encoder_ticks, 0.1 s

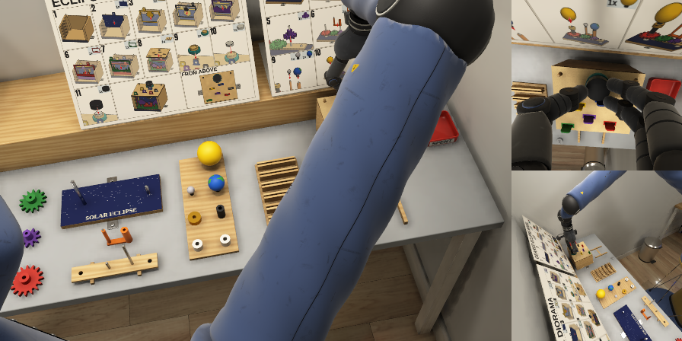R joints 124 10 -147 79 -46 41 -148, 930 -139 152, 0 0 -100, 60 -80 0, 25, tips 0 -25 176, 15 24 178, -15 21 178. Torso joints 554. Base. Camera 52 -385 1096, 50 30 -81, 44 -90 -6
3454,2167,381,2951,1526,2511,358,25,0,-25,176,15,24,178,-15,21,178,554,0,0,2048

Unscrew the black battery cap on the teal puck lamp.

3456,2162,371,2953,1540,2514,308,10,0,-21,175,15,19,177,-15,18,177,554,0,0,2048
